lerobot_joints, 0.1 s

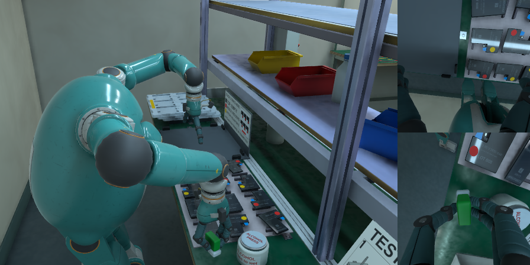R joints 84 111 -95 139 86 -62 25, 274 -378 70, 3 1 -100, 93 35 3, 15, tips 0 -16 144, 12 16 145, -12 16 145. L joints 92 63 -68 130 -84 91 -1, 341 149 155, 1 4 -100, 4 -100 -4, 126, tips 0 102 126, 12 -102 129, -12 -102 129. Torso joints 475. Base. Camera 60 -1057 709, 22 89 -40, 97 -24 1
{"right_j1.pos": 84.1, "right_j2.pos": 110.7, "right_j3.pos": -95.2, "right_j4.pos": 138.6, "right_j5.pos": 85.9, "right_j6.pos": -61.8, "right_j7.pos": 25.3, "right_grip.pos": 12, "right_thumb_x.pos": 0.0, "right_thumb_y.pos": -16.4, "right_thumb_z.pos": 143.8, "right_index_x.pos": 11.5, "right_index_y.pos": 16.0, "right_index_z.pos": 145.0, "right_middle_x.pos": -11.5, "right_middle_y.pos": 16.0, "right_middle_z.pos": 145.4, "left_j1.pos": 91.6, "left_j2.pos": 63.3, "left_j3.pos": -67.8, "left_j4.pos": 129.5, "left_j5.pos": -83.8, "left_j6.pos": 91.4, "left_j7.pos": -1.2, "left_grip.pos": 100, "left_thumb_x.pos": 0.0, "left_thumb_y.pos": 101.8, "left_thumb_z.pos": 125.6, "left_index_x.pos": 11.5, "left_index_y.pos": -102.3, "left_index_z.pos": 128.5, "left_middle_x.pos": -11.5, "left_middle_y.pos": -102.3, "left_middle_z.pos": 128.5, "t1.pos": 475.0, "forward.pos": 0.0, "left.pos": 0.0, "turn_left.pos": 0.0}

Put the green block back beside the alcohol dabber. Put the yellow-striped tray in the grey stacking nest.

{"right_j1.pos": 82.7, "right_j2.pos": 109.2, "right_j3.pos": -95.9, "right_j4.pos": 138.3, "right_j5.pos": 83.4, "right_j6.pos": -60.8, "right_j7.pos": 27.0, "right_grip.pos": 0, "right_thumb_x.pos": 0.0, "right_thumb_y.pos": 1.5, "right_thumb_z.pos": 135.7, "right_index_x.pos": 11.5, "right_index_y.pos": 2.6, "right_index_z.pos": 139.7, "right_middle_x.pos": -11.5, "right_middle_y.pos": 2.6, "right_middle_z.pos": 140.7, "left_j1.pos": 89.2, "left_j2.pos": 74.4, "left_j3.pos": -64.4, "left_j4.pos": 132.4, "left_j5.pos": -79.9, "left_j6.pos": 91.4, "left_j7.pos": -10.1, "left_grip.pos": 100, "left_thumb_x.pos": 0.0, "left_thumb_y.pos": 102.2, "left_thumb_z.pos": 125.1, "left_index_x.pos": 11.5, "left_index_y.pos": -102.6, "left_index_z.pos": 128.2, "left_middle_x.pos": -11.5, "left_middle_y.pos": -102.6, "left_middle_z.pos": 128.2, "t1.pos": 475.1, "forward.pos": 0.0, "left.pos": 0.0, "turn_left.pos": 0.0}
